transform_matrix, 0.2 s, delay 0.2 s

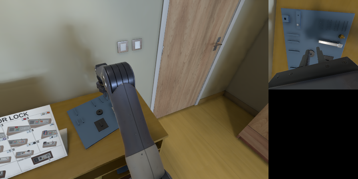R 653 -97 136, 7 -3 -100, -89 -45 -4, 25. Base. Camera 13 106 734, 64 -43 -64, -55 -83 0
matrix: 0.445 -0.893 0.066 0.653 -0.893 -0.448 -0.034 -0.097 0.060 -0.044 -0.997 0.136; gripper: 0.025
base: 0.000 0.000 0.000

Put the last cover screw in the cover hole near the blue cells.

matrix: 0.810 -0.580 0.091 0.729 -0.578 -0.815 -0.049 -0.156 0.102 -0.013 -0.995 0.099
